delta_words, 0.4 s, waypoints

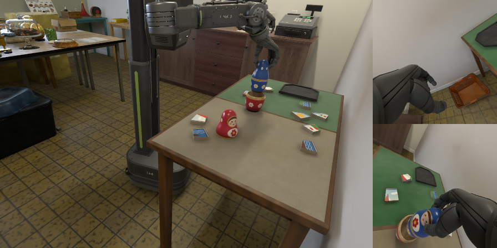R 304 215 833, 0 100 0, 94 0 33, 36, tips 13 14 105, 17 62 105, 4 64 105, -10 58 102, -23 59 92. L 515 163 1462, 0 100 0, -96 0 29, 26, tips 13 -13 105, 12 -66 105, 5 -36 62, -8 -34 55, -18 -33 50. Base. Camera 1205, 2 51 86, 100 -5 0

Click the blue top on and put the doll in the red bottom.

R down 6 away 1 close 15t500523495i500488497m500491498r500498499l500500500 L right 0 tipaway 0 close 1t500500500i500499500m500500500r500500500l500500499 B500500500
